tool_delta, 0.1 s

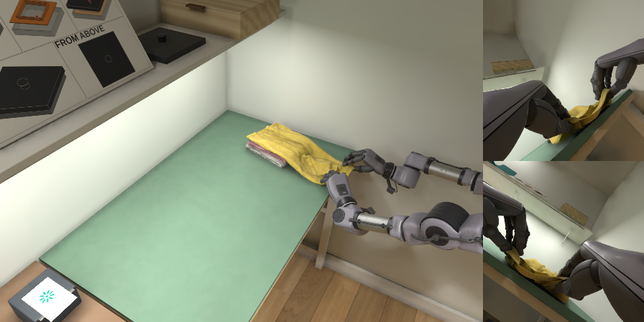R 410 909 1156, -81 47 35, -43 -88 19, 0, tips 15 37 125, 21 52 126, 5 53 126, -11 47 122, -28 49 109. L 336 908 1067, -20 50 84, 12 87 -48, 0, tips 14 -37 126, 21 -51 126, 5 -52 127, -11 -47 122, -28 -48 110. Base. Camera 938, 0 61 79, 100 -1 0

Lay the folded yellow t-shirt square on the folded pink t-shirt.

R500513493500500500499t504535483i498479491m500490495r500500500l500500500 L500486493500500500500t505464483i499519491m500512494r499500500l500500500 B500500500
